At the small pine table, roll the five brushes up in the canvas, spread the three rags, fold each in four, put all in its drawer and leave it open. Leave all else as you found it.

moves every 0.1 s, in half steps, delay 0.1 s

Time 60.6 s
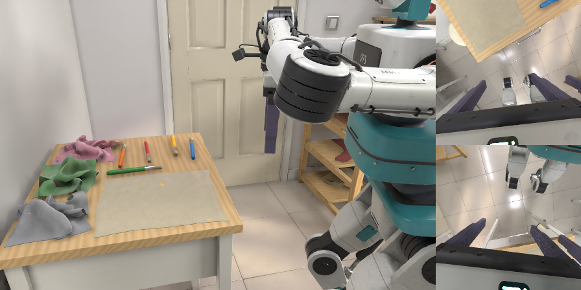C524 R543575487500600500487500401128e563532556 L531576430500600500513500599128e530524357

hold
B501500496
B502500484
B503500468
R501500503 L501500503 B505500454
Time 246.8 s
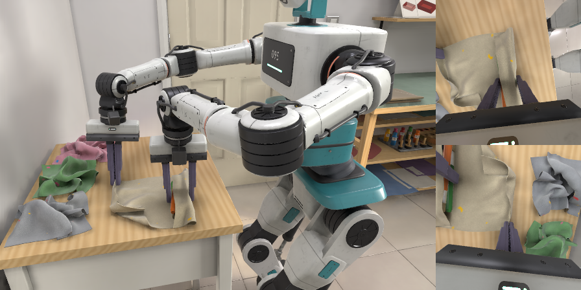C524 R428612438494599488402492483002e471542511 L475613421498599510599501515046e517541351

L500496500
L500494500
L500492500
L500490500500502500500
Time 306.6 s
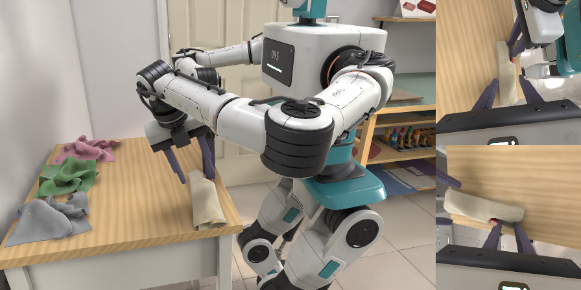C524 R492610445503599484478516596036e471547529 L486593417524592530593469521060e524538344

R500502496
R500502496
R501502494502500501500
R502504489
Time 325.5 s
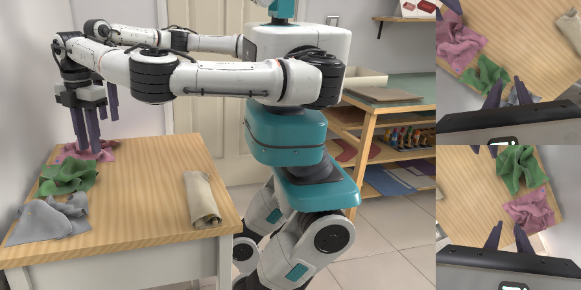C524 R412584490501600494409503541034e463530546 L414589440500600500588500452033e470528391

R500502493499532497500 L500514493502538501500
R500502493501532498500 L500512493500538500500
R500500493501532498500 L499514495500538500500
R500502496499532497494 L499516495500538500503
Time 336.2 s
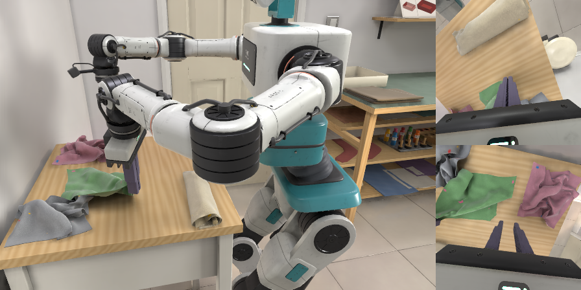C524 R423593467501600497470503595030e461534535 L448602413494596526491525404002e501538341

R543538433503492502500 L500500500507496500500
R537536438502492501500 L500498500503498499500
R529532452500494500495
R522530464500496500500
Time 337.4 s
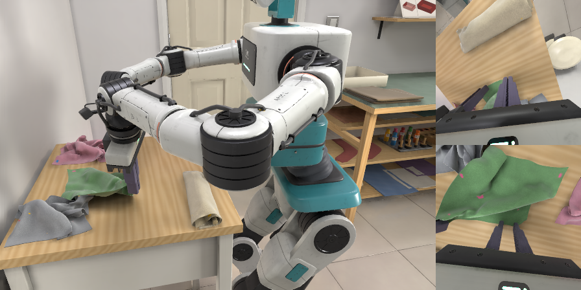C524 R435613447500600500463500593028e461543518 L448602413493595530493530405002e504539338

R500510500
R500506500
R500506500
R500506500500500500494
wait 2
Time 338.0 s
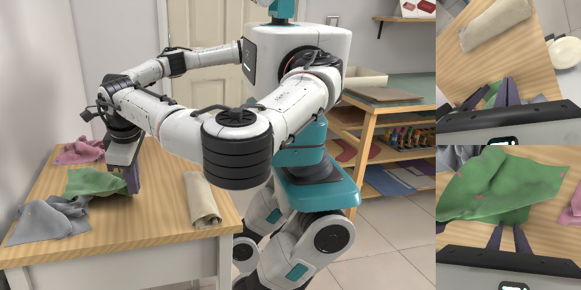C524 R435614447499600500463500593028e461544517 L448602414493595530493530405002e504539338

hold
hold
hold
R500506500499500497496
hold
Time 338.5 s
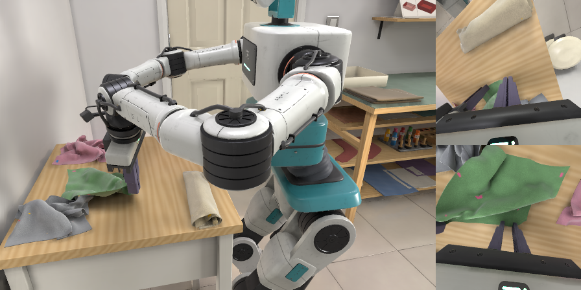C524 R435614447499600500463500593018e461544517 L448602414493595530493530405002e504539338

R501506498500500500495
R502506497
R503506495498500499496
R503506495
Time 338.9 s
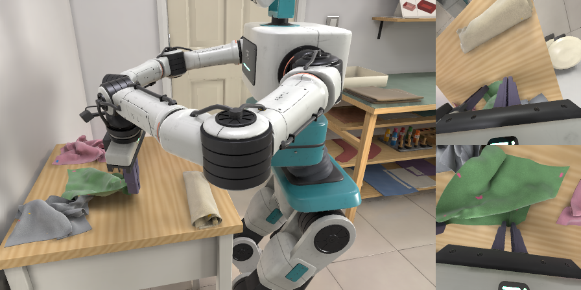C524 R435614447499600500464499593013e461544517 L448602414493595530493530405002e504539338

R503506495499500497497
R504506493
R504506493500498500495
R504506493
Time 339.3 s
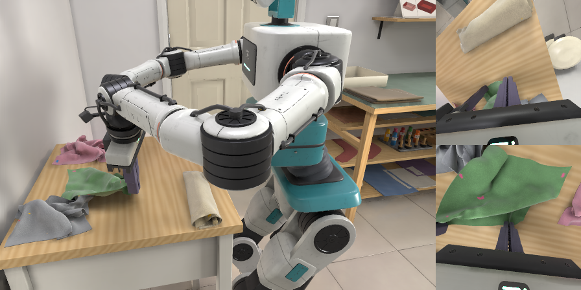C524 R435614446500600500464500593003e461544516 L448602414493595530493530405002e504539338

R504506493
R504506493
hold
R505506496
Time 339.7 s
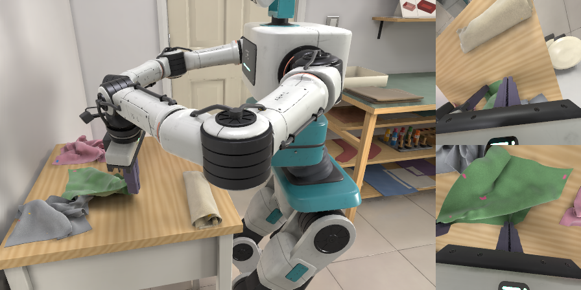C524 R435614445499600500463499593002e461544515 L448602414493595530493530405002e504539338

R505506496
hold
hold
hold
R503498499497502498500 L498500499498496499500
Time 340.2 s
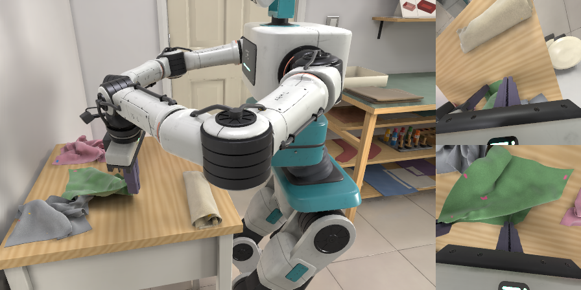C524 R436614444499600500463499593002e461544515 L448602414493595530493530405002e504539338

R503490499493506496500 L497498498496490495500
R501474503489510495500 L492492498492484493500
R501460505486512496500 L490488497491478492500
R503450507484514495500 L489484495488476493500
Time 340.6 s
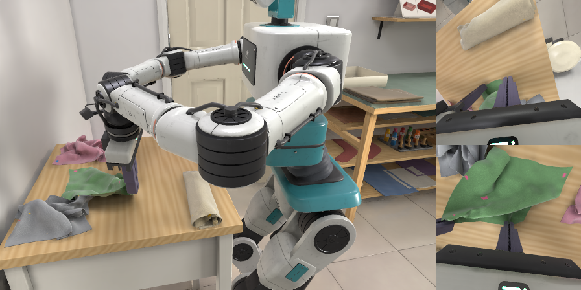C524 R436611444501600496467505594002e461544518 L447601413494596527501527404002e502538340

R503446507485514493500 L490482494488476493500
R500446507489510495500 L489480495491482495500
R499446506492508498500 L490480497493486496500
R499446506 L491472499
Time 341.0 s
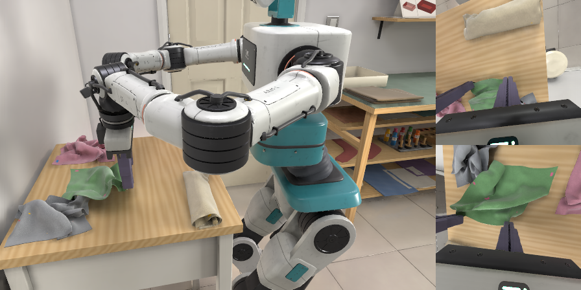C524 R436600446503599485477516596002e460541526 L445597412496598519518519404002e497536343

R498444508 L492464502e492480505
R492440509499500502500 L490452505499500502500e493472508
R489438510500500504500 L489442510500500504500
R490436513500500504500 L490434513500500504500
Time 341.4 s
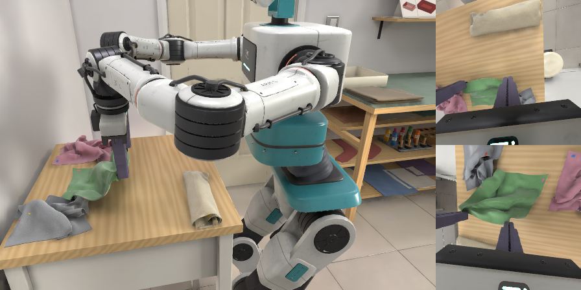C524 R435587447503598483479518596002e460535528 L443589412495598517521517404002e495531345

R489434514500500504500 L490430513500500504500
R488436516500500504500 L490428517499500506500
R490438517499500506500 L490430520497500505500
R491440518499500506500 L494434522497500505500
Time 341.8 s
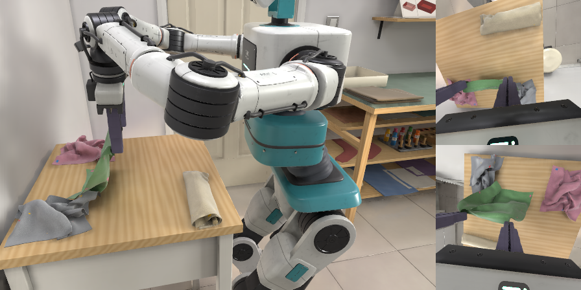C524 R433574450499598482478517596002e460528530 L441576415492598516521518404002e492525348

R491444523499500506500 L493438524499500506500
R492446528500500504500 L492442528499500506500e489462522
R495448535500500504500 L494446534499500506500
R493446543499500506500 L495448544499500506500
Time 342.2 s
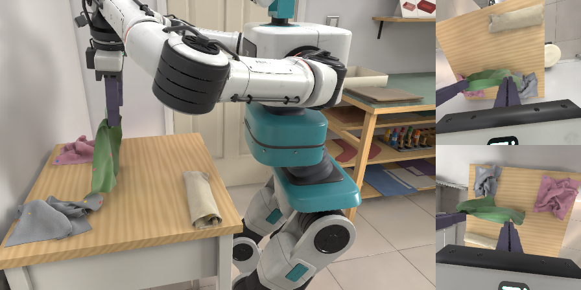C524 R431560456494598481477517596002e461521533 L439560421487598515520517403002e489518353

R493448550498500508500e518460548 L495448551500500507500
R495452555499500506500 L495452555499500506500
R495456558500500504500 L495456558499500506500
R495468558498500503500 L494468557499500506500
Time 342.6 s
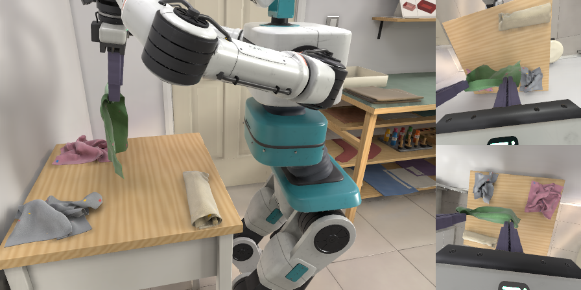C524 R430550465489597480476517596002e465514542 L438550430483597514519517403002e484510362

R495478558e524480552 L494480557
R495488558e525480548 L495488558
R494494560 L494494560
R494500564 L492498563
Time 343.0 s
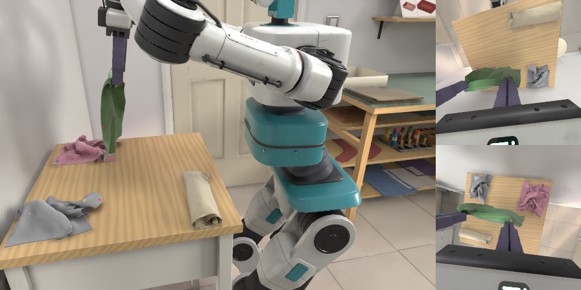C524 R429543479487597479476518595002e469511553 L437543444480597513518516403002e480506373

R493500566 L493498566
R495498567 L495498567e490486555
R496498565502500501500 L496498565
R495500558 L495500558
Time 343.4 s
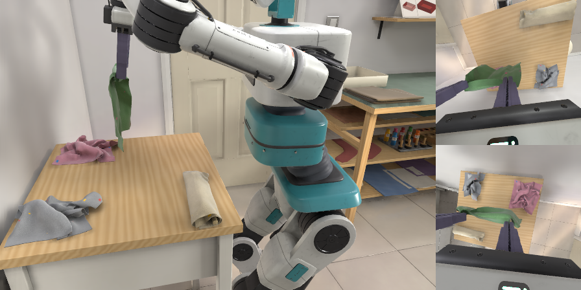C524 R427543494487597479476518595002e473513562 L435543459480597513518517403002e477503385

R494500548 L496500549
R495500535 L495500535
R498500522 L498500522
R501500510 L498500511
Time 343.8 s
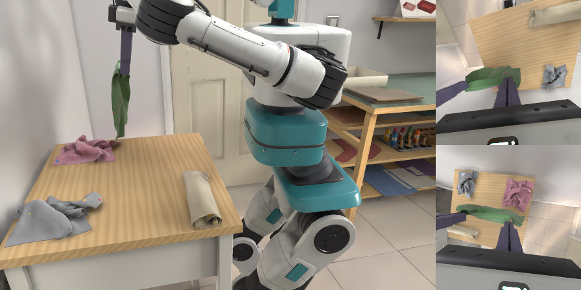C524 R426542504487597479475517595002e477514568 L434543470480597513518516403002e475502396

R501500503
hold
hold
hold
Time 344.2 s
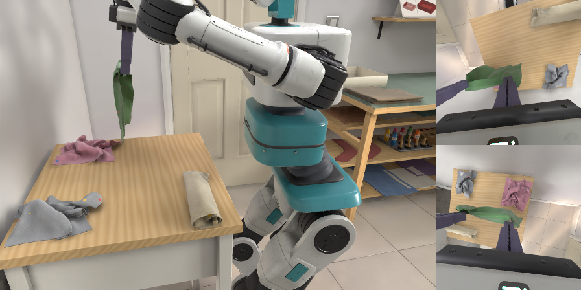C524 R426543506487597480475517595002e478515569 L434543471480597513518517403002e475502397

hold
hold
hold
hold
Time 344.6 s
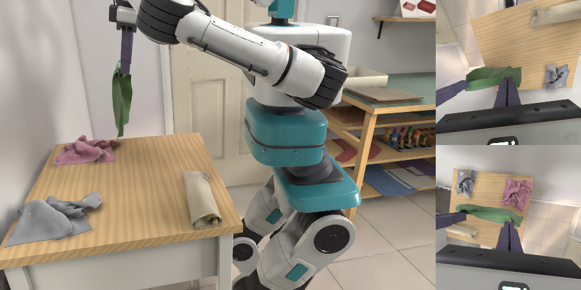C524 R426543506487597480475517595002e478515569 L434543471480597513518517403002e475502397

hold
hold
hold
hold
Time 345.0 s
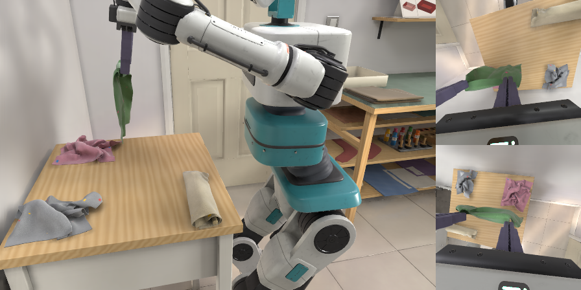C524 R426543506487597480475517595002e478515569 L434543471480597513518517403002e475502397

hold
hold
hold
hold
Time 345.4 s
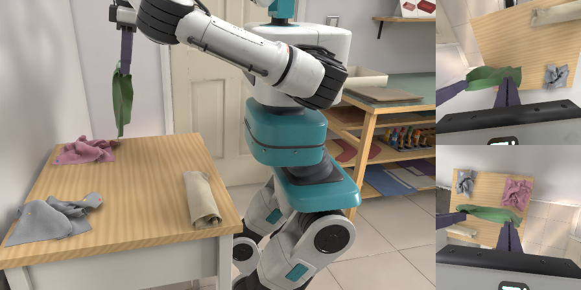C524 R426543506487597480475517595002e478515569 L434543471480597513518517403002e475502397

hold
hold
hold
hold
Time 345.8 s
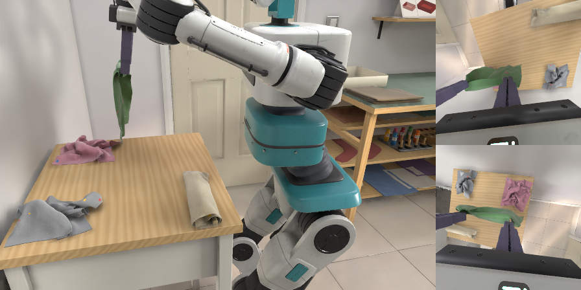C524 R426543506487597480475517595002e478515569 L434543471480597513518517403002e475502397

hold
hold
hold
hold
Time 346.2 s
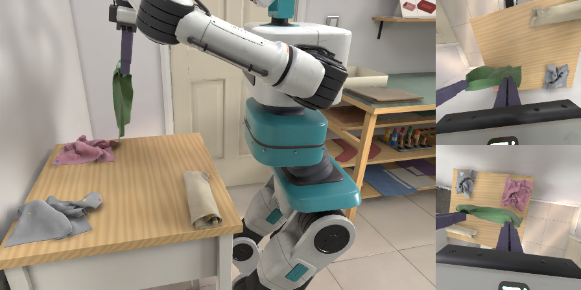C524 R426543506487597480475517595002e478515569 L434543471480597513518517403002e475502397

R499512502 L502512501
R501526503499500497500 L502526504501498498500
R502544504500500496500 L501544505502498497500
R503556507500500496500 L504556505500500496500e491526492
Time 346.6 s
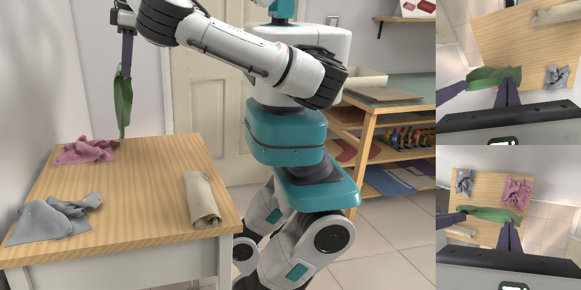C524 R426545506488597479476517595002e478516570 L434545471480597513519517403002e475504396

R506560506501500494500 L506560506501500494500e491528492
R509558505501500494500 L509556505501500494500e492526493
R516552505501500494500 L516552505501500494500
R525544506501500494500 L525546506501500494500
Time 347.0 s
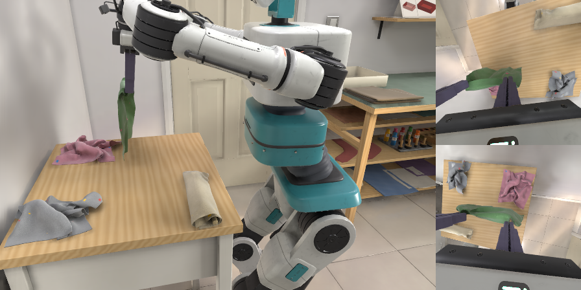C524 R428558507492598480476517596002e479522572 L436558473484598514519517403002e473510395

R533540508501500494500 L534540506501500494500
R539540509500500493500 L540540508502500492500
R541540509501500491500 L539540509501500491500
R541540509501500491500 L540540508501500491500
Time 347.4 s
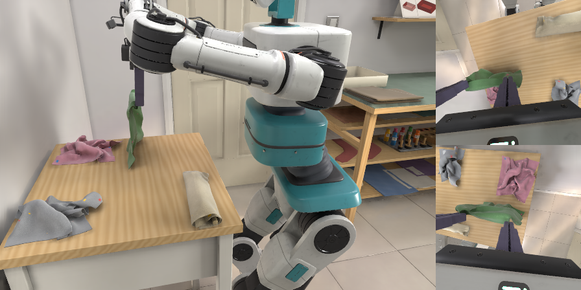C524 R434567509496598481477517596002e482526577 L442567474489598516520518404002e472515393

R541540509502500492500 L543540510502500492500
R543540510502500492500 L543542510502500492500e497518498
R543540510501500491500 L543540510501500491500e498518496
R545540511501500491500 L545538511501500491500e498520496
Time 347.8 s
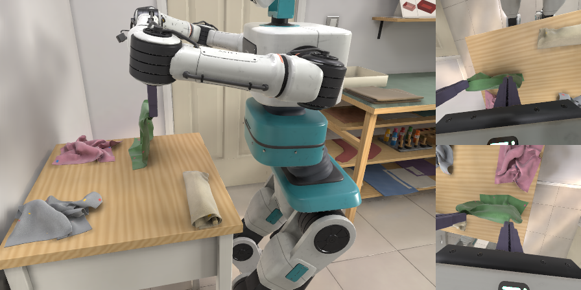C524 R444576511502599483478517596002e486530581 L451577476494598517521518404002e471520392

R545538511501500491500 L545538511501500491500e497520501
R544536508502500489500 L544538508502500489500
R541536509503500490500 L543536510503500490500
R541534509502500492500 L541534509502500492500
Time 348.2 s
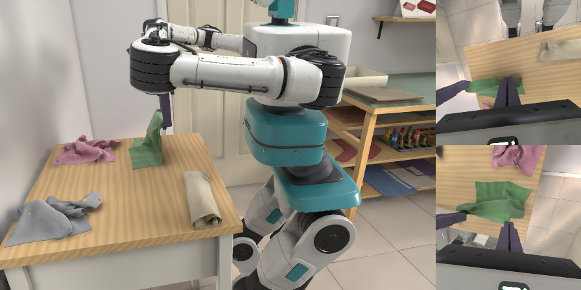C524 R454585513509598484479518596002e490533584 L461585478501598518522517404002e470524392

R543532510501500491500 L541530509502500492500
R543530510502500489500 L543530510502500489500
R541528509502500489500 L541530509502500489500
R541528509502500489500 L541528509502500489500
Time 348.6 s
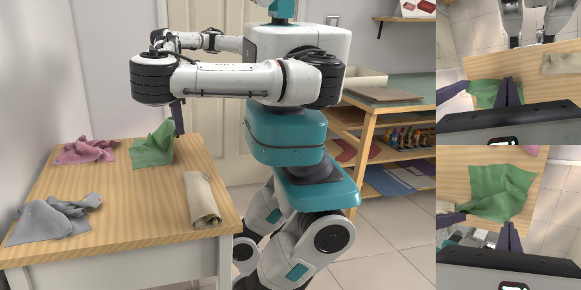C524 R463592515515598486480517596002e494535587 L471592480508598520524517404002e470530392

R540526510502500489500 L540526510502500492500
R537526508502500492500 L539526509502500492500
R531524507501500494500 L532524505501500494500e500512500
R527524505e515500509 L526524504500500496500
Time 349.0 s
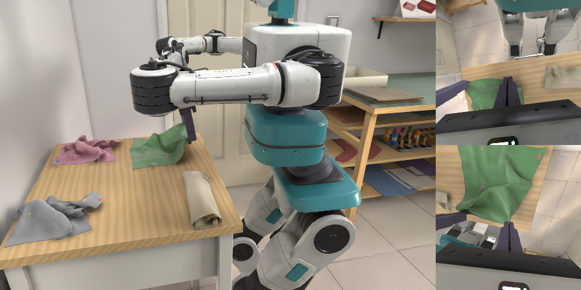C524 R472598517522597487481517597002e497537589 L480598483514597521525517405002e470535393

R523526500 L522526502
R518528497 L520528498
R519530493 L517528491
R516528489 L517528487
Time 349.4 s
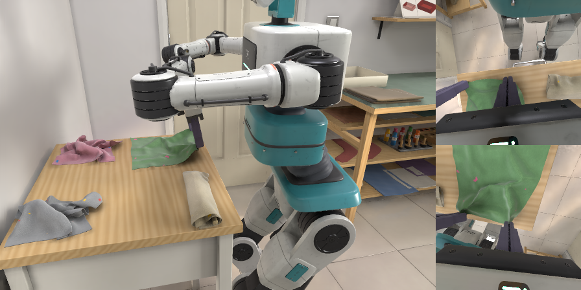C524 R477604517524596487482517597002e500538591 L485604483516596521525517405002e470537393

R515526486 L515526486
R514522485 L513524487
R509516489 L510518487
R507512492 L505510491
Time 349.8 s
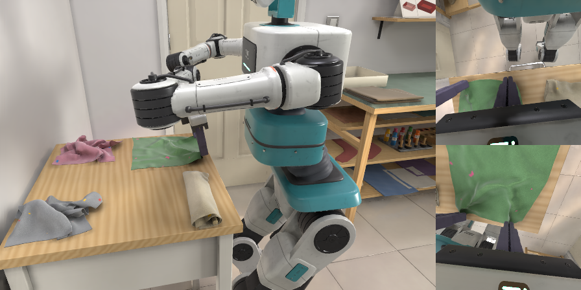C524 R481610515524596487481517597002e499540590 L488610480516596521525517405002e470541391

L502504497
L503502499
hold
hold
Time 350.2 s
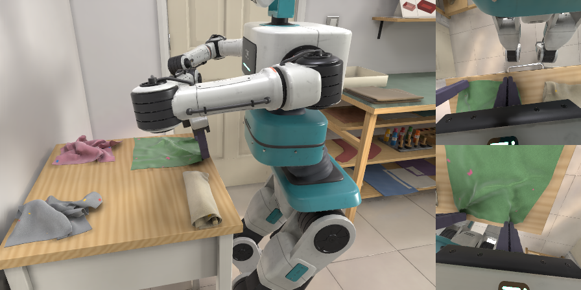C524 R482612514523596487482517597002e498541590 L489611479516596521525517405002e471541390

hold
R498504499501502503500 L499504497500500504500
R498508499499502506500 L499506497499500506500
R498508499498500508500 L499506497498500508500
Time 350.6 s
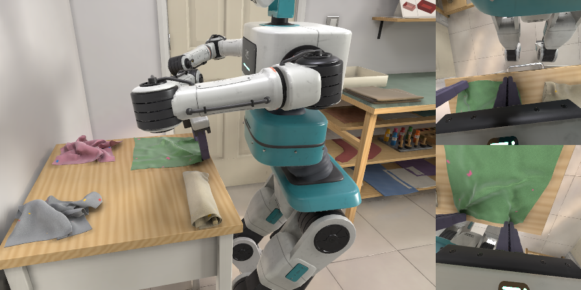C524 R481612513522597487482517597002e499541590 L489612478514597521524517405002e471541390

R497508501498500508515 L501506498498500508515
R497506501499500506506 L501504498499500506506
hold
R500506500
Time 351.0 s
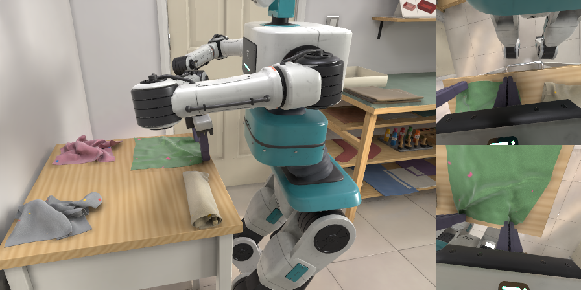C524 R481613513517598486481517597008e501541591 L489613478509598520523517404002e470540391

L498500499500500500508
R502506501500500500507
R501506503500500500513 L501500498500500500510
R501504505 L502500497
